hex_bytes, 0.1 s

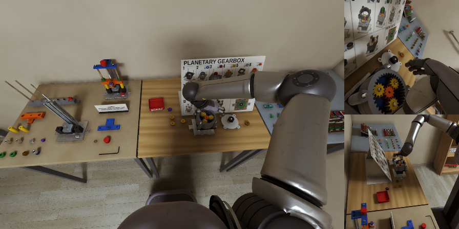R 170 542 367, 2 100 3, 100 -2 7, 81, tips 12 -22 97, 18 100 97, 3 101 98, -10 101 95. Base. Camera 669, 0 83 55, 100 0 0

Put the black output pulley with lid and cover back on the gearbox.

800800800800800800000800800800800800800800800800800800800800800800
